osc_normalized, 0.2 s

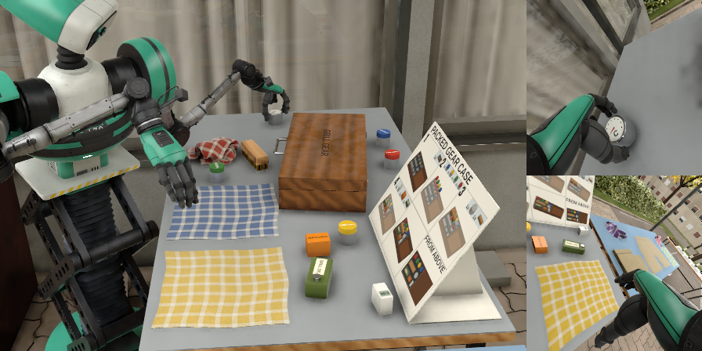R 483 7 1045, 0 0 -100, 100 0 0, 96, tips 15 -12 123, 21 106 124, 4 106 125, -13 107 122, -28 104 102. L -55 746 855, 0 8 -100, -1 -100 -8, 66, tips 15 -6 124, 23 -87 125, 6 -87 125, -10 -40 66, -22 -39 60. Base. Camera 1546 -617 1702, -69 56 -46, 64 77 -3

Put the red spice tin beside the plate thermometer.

[0.000, 0.000, 0.000, 0.000, 0.000, 0.000, -1.00, 0.000, 0.000, 0.000, 0.000, 0.000, 0.000, 0.000, 0.000, 0.000, 0.000, 0.000, 0.000, 0.000, 0.000, 0.000, 0.000, 0.001, 0.098, 0.000, 0.000, 0.000, -0.37, 0.000, 0.000, 0.000, 0.000, 0.000, 0.000, 0.000, 0.000, 0.000, 0.000, 0.000, 0.000, 0.000, 0.000, 0.000, 0.000, 0.000, 0.000]
